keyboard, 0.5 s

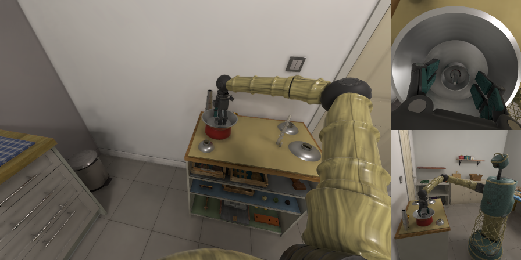R 155 519 794, -1 100 0, 20 0 -98, 80. Base. Camera 630, 0 61 79, 100 0 0

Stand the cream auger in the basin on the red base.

> d70 r66 s25
